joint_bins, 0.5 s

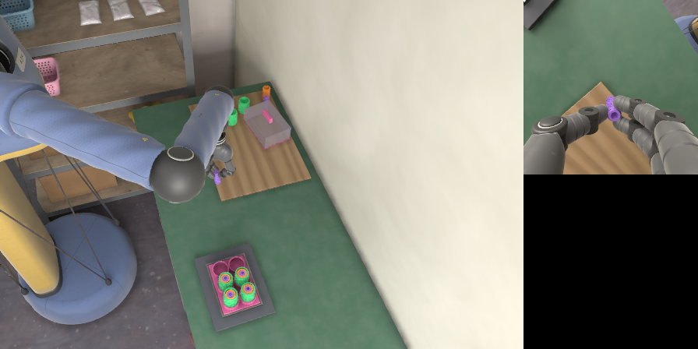R joints 97 53 -118 116 -67 -6 19, 640 -327 998, 0 1 -100, -67 74 1, 4, tips 0 -14 175, 15 12 178, -15 14 177. Torso joints 894. Camera 335 -1280 2363, 26 53 -81, 92 -38 5

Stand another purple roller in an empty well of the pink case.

136 166 117 119 130 130 81 0 128 128 128 128 128 128 128 128 128 128
